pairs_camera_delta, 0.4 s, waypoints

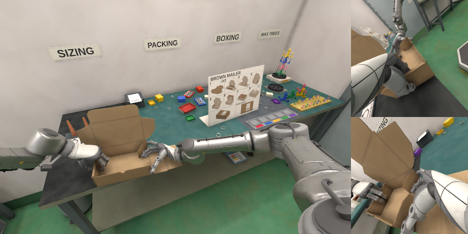R -140 192 734, -88 45 -17, -38 -43 82, 104, tips 6 -32 122, 24 143 111, 8 87 135, -5 87 130. L -337 224 694, 6 76 64, -96 23 -18, 11, tips 16 -35 134, 25 -62 134, 6 -63 133, -11 -46 56. Base. Head -23 37. Camera 1448, 0 -80 -60

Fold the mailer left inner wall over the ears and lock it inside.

R: position x=+2 y=+10 z=+7 rotation rx=-2.2 ry=+0.8 rz=-1.2 thumb thumb_x=+0 thumb_y=+1 thumb_z=+1 index index_x=+0 index_y=-1 index_z=+0 middle middle_x=-1 middle_y=-1 middle_z=+0 ring ring_x=-6 ring_y=-10 ring_z=+2 | L: position x=-2 y=+16 z=+9 rotation rx=-2.2 ry=+0.2 rz=-0.5 grip=+26 thumb thumb_x=-3 thumb_y=+15 thumb_z=+0 index index_x=+1 index_y=-16 index_z=+1 middle middle_x=+0 middle_y=-15 middle_z=+2 ring ring_x=+1 ring_y=+2 ring_z=+11 | base forward=+0 left=+0 turn_left=+0.0
